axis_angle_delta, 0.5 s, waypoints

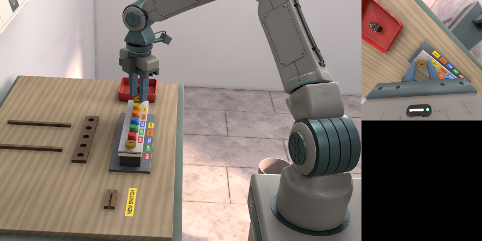R 446 -426 968, 0 0 -100, -69 72 0, 30. Base. Camera 378 915 1661, -3 -87 -50, -100 1 5

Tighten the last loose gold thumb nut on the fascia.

position: 0.0 0.0 -0.9; rotation: 0.00 0.00 1.00 68.5
base: 0.0 0.0 0.0
